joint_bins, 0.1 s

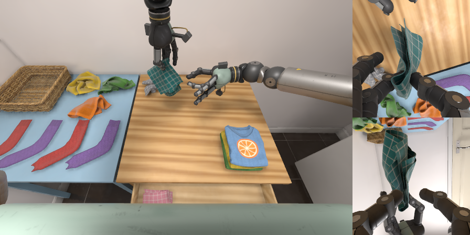R joints 90 52 -112 94 8 49 -11, 575 -59 1069, -3 99 -14, -100 -3 1, 21, tips 0 -20 145, 23 101 131, 0 19 146, -23 102 129. L joints 128 4 -123 73 -73 45 130, 594 46 1121, -1 0 -100, -91 42 1, 1, tips 0 6 143, 23 -46 152, 0 -12 148, -23 -45 152. Torso joints 728. Base. Head 0 54. Camera 129 -2 1444, 58 0 -82, 0 -100 0

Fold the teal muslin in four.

128 128 128 128 128 128 128 46 128 128 128 128 128 128 128 128 128 128 128 128 128 128 128 128 128 128 128 0 128 128 128 128 128 128 128 128 128 128 128 128 128 128 128 128 128 128
